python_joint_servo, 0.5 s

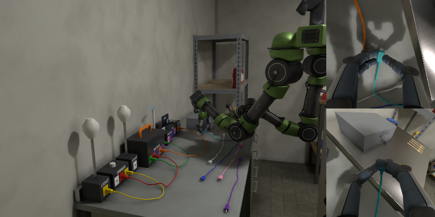R joints -38 0 123 -22 -72 112, 545 -58 80, 75 -49 -45, -35 -86 37, 0, tips 0 -9 145, 12 -2 142, -12 15 147. L joints -7 29 91 42 -109 106, 621 87 32, 9 -1 -100, -12 -99 -1, 9, tips 0 12 143, 12 -13 146, -12 -15 146. Torso joints 565. Base. Camera -393 1428 526, 70 -69 -20, -70 -71 -4
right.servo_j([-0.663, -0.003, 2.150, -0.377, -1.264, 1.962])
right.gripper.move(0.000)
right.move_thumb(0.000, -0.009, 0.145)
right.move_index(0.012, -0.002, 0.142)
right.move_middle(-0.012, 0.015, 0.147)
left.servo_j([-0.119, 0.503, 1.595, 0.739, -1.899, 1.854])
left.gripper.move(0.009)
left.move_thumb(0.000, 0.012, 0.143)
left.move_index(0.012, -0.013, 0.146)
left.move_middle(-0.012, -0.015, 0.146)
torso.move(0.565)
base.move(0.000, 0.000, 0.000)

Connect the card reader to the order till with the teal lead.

right.servo_j([-0.663, -0.003, 2.149, -0.377, -1.264, 1.962])
right.move_thumb(0.000, 0.004, 0.139)
right.move_index(0.012, -0.006, 0.140)
right.move_middle(-0.012, -0.006, 0.137)
left.servo_j([-0.121, 0.488, 1.732, 0.715, -1.906, 2.043])
left.gripper.move(0.000)
left.move_thumb(0.000, -0.021, 0.121)
left.move_index(0.012, 0.016, 0.130)
left.move_middle(-0.012, 0.016, 0.130)
